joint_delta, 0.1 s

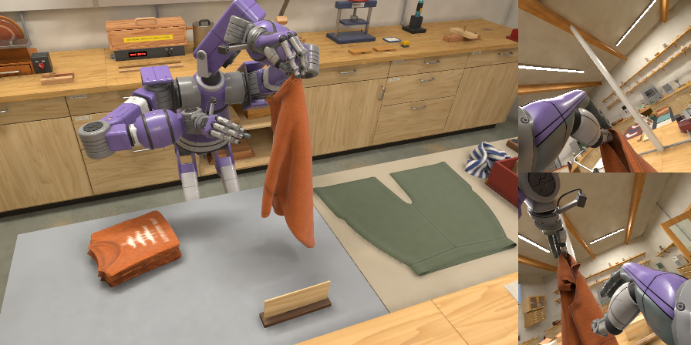R joints 118 47 -81 138 -9 -72 141, 525 -8 1188, 66 73 -17, 66 -45 61, 50, tips 15 14 124, 21 79 125, 4 79 125, -12 80 122. L joints 155 17 -78 81 29 -100 66, 624 91 1388, 70 33 -64, -58 -27 -77, 0, tips 16 -39 125, 22 -52 126, 3 -48 126, -12 -47 122. Torso joints 363. Base. Camera 1404 -284 1721, -76 28 -58, 33 94 2

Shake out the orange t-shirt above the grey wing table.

R504468496498605432617500t500500500i500500500 L502499501498500500499501t505456473i495529484m503513492r500500500 B500500500
